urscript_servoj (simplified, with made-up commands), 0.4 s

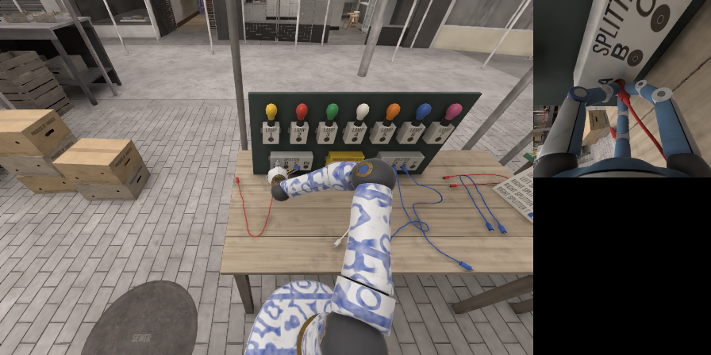R joints 24 66 49 104 21 -53 127, 728 104 103, 91 2 -42, -43 1 -91, 10, tips 0 -12 144, 11 7 145, -11 8 146. Torso joints 568. Base. Head 0 46. Camera 17 151 774, 70 0 -71, 0 -100 0
servoj([0.4174, 1.1606, 0.8510, 1.8135, 0.3662, -0.9261, 2.2192])
rq_move(238)
set_thumb([0.000, -0.012, 0.144])
set_index([0.011, 0.007, 0.145])
set_middle([-0.011, 0.008, 0.146])
set_torso([0.568])
set_base([0.000, 0.000, 0.0000])
set_head([0.0011, 0.7989])

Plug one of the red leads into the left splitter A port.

servoj([0.4217, 1.1649, 0.8515, 1.8268, 0.3463, -0.9451, 2.2311])
rq_move(215)
set_thumb([0.000, 0.012, 0.130])
set_index([-0.019, -0.011, 0.120])
set_middle([0.020, -0.012, 0.119])
set_base([0.001, 0.000, 0.0000])
